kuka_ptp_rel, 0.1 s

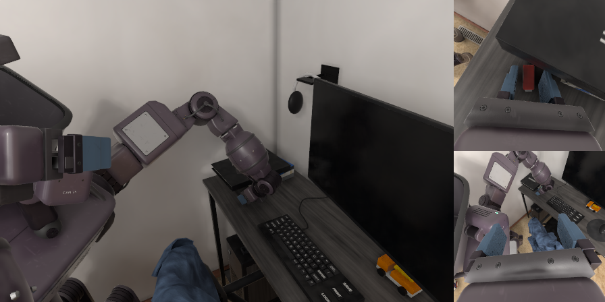R joints 127 51 -3 126 -68 88 29, 449 -61 1307, 6 89 -46, 100 -4 5, 94. L joints -31 133 25 93 106 -82 -11, 560 551 772, -58 39 -71, 56 83 0, 40. Torso joints 69. Camera 726 -316 1456, -22 85 -47, 97 21 -9

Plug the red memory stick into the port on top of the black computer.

L: PTP_REL {A1 0.05, A2 -0.01, A3 0.00, A4 -0.08, A5 0.01, A6 -0.07, A7 -0.09}
L: GRIP(0.0)
